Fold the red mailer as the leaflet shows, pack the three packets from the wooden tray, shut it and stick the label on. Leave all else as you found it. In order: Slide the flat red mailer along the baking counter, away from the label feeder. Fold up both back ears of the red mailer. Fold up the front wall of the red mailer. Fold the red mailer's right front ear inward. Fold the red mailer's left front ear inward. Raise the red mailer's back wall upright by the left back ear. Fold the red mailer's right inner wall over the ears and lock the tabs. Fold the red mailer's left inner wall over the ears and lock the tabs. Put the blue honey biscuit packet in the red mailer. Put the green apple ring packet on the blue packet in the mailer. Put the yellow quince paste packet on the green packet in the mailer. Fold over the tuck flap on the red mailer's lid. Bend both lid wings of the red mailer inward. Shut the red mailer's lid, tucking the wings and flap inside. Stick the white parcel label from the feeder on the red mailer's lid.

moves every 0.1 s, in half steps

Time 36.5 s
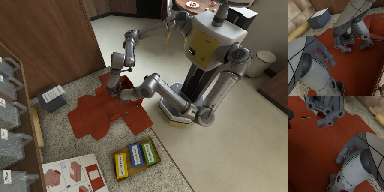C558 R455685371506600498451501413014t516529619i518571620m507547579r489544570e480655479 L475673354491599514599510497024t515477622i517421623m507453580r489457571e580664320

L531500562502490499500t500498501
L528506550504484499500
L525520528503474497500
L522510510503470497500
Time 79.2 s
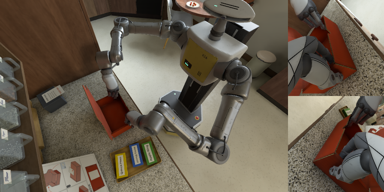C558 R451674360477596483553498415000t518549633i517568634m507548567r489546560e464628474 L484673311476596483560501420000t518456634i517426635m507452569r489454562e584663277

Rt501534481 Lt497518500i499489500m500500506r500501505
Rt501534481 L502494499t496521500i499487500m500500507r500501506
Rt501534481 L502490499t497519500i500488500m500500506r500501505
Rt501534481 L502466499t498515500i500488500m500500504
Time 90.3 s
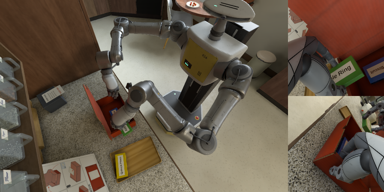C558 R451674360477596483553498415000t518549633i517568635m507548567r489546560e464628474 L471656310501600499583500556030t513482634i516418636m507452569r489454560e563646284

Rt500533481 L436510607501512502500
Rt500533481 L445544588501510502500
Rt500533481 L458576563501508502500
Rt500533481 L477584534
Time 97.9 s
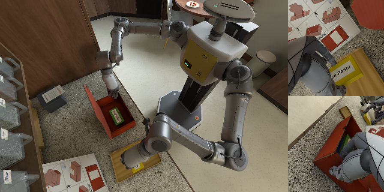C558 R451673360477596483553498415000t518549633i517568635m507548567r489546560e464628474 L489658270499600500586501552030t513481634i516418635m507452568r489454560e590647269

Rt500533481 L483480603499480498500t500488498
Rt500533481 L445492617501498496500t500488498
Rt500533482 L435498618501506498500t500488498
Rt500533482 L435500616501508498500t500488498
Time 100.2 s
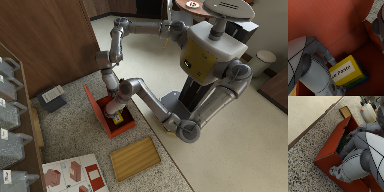C558 R451674360477596483553498415000t518549633i517568635m507548567r489546560e464628474 L459672327500600500586500551030t513481634i517418635m507452568r489454560e552653297

Rt500533482 L504498499t498488498
Rt500533482 Lt499489499
Rt500533481 Lt499495500i500505500
Rt500533481 L504496499t500499500i500499500
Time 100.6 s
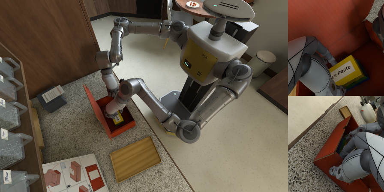C558 R451674360477596483553498415000t518549633i517568635m507548567r489546560e464628474 L459672327500600500586500551031t513482634i517418635m507452568r489454560e553653297

Rt500533481 Lt500500499
Rt500533481 L502494499t500501500
Rt500533481 L502494501t500501500i501500500
Rt500533482 L502494501t500501500i500499500
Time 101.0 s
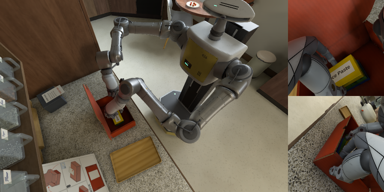C558 R451674360477596483553498415000t518549633i517568635m507548567r489546560e464628474 L459671327500600500586500551034t513484634i517416635m507452568r489454560e552653297

Rt500533482 Lt500503500i500497500
Rt500533481 L504494499t500502500
Rt500533481 Lm500501505r500502504
Rt500533481 Li499499500m500501506r500501506
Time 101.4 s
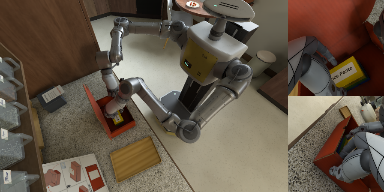C558 R451674360477596483553498415000t518549633i517568635m507548567r489546560e464628474 L459671327500600500586500551036t513486634i517413635m507453571r489455563e552652297

Rt500533481 L502480499m500500507r500501506
Rt500533481 L502452501m500500506r500501506e491468498
Rt500533481 L509418503496500507500m500500505e491452492
Rt500533481 L520392504490500516500r500501503
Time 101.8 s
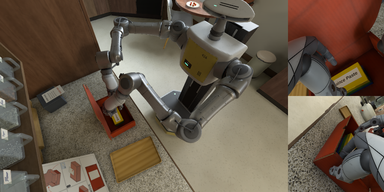C558 R451674360477596483553498415000t518549633i517568635m507548567r489546560e464628474 L459659328497600498586504551037t513486634i516413635m507453579r489456570e551647296

Rt500533482 L530378508486500523500m500500502
Rt500533482 L533374511482502531500
Rt500533481 L533392511483502528500
Rt500533481 L526418509488500522500
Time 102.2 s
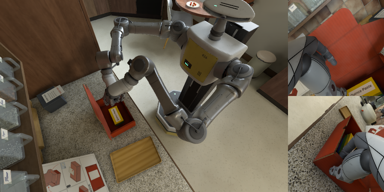C558 R451674360477596483553498415000t518549633i517568635m507548567r489546560e464628474 L464635330477597487584526548037t513486634i516413635m507453580r489457571e552638293

Rt500533481 L516450504492500515500
Rt500533481 L506478500495500506500
Rt500533481 L504494499
Rt500533481
Rt500533481
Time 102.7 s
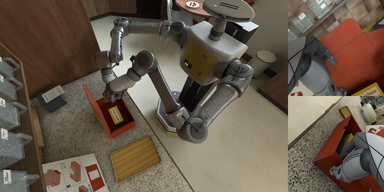C558 R451674360477596483553498415000t518549633i517568635m507548567r489546560e464628474 L465631330474595484582531547037t513486634i516413635m507453580r489457571e552635293

Rt500533481
Rt499533481 L504496499i500502500
Rt499533481 L501482498t500497500i500505500
Rt499533481 L501466496i500505500
Rt499533481 L500452494i500505500e496468501
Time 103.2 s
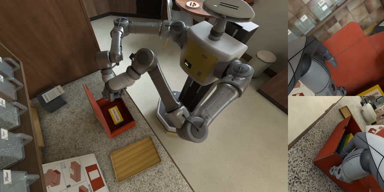C558 R451674360477596483553498415000t518549633i517568635m507548567r489546560e464628474 L465627329474595484582531547032t513484634i516418635m507453580r489457571e551633293

Rt499533481 L500446492t500498500i500505500e496460501
Rt499533481 L500442492t500497500i500505500
Rt499533481 L498444492t501497500i500504500
Rt499533481 L493446490t501496500i500505500
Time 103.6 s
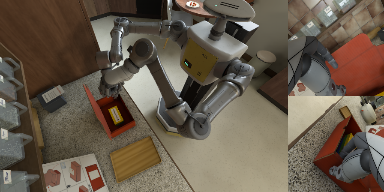C558 R451674360477596483553498415000t518549633i517568635m507548567r489546560e464628474 L464616328474595484582531548026t513481634i516423635m507453580r489457571e550625294

Rt499533481 L487450485502500499500t501496500
Rt499533481 L475464478503500497500t501496500i500505500
Rt499533481 L465476473505500494500t501496500i500505500
Rt499533481 L457486469504500493500t501496500i500505500
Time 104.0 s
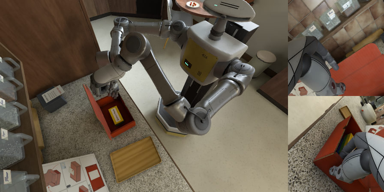C558 R451674360477596483553498415000t518549633i517568635m507548567r489546560e464628474 L457609323477597487584526548018t514476634i517429635m507453580r489457571e548618296

Rt499533481 L457490467504500493500t501496500i500505500
Rt499533481 L457494469504500493500t501496500i500505500
Rt499533481 L458500471505500494500t500496500i500505500
Rt499533481 L463514476505500494500t501496500i501505500
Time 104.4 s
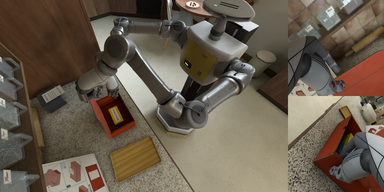C558 R451674360477596483553498415000t518549633i517568635m507548567r489546560e464628474 L449608318483598490585520549011t515471634i517435636m507453580r489457571e545614301

Rt499533481 L473526479503500497500t501496500i501505500
Rt499533481 L488530489t501496500i501505500
Rt499533481 L501528496t500496500i500505500
Rt499533481 L504522499500500500500t500496500i500505500
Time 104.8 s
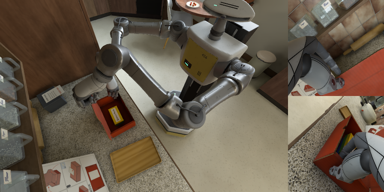C558 R451674360477596483553498415000t518549633i517568635m507548567r489546560e464628474 L445615315485598491585517549002t516466634i518441636m507453580r489457571e544616302

Rt499533481 L504518499501500498500t500496500i500504499
Rt499533481 L502518499503500495500t501496500
Rt499533481 L504516499499500502500t500496501e503512495
Rt499533481 L509514502485500527500t501496500e522540468
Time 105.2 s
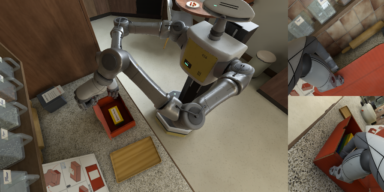C558 R451674360477596483553498415000t518549633i517568635m507548567r489546560e464628474 L445619315484598490585519549000t517461635i518444635m507453580r489457571e544618301

Rt499532481 L518512505471498555500t500495498i501506498e538572447
Rt499532482 L531518512459500573500t501486494i503517493m500500497r500500497
Rt499532482 L542528521455500578500t502477490i505527487
Rt499533482 L545540526456500576500t502476490i505527486m500500496r500500497
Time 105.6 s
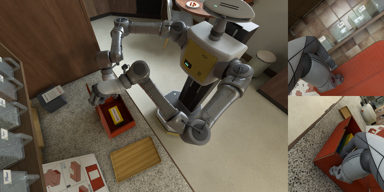C558 R451673360477596483553498415000t518549633i517568635m507548567r489546560e464628474 L450620318440571464561570536000t517459633i518445635m507453577r489457568e554636290

Rt499532482 L542552523460500568500t502476490i505526487m500500497r500500497e550608479
Rt499532482 L532562517467502556500t502477490m500500497r500500497e546592486
Rt499532482 L524564511475502543500t502478490m500500497r500500497
Rt499533482 L512546507486502523500t502479490i505527486m500500497r500499497
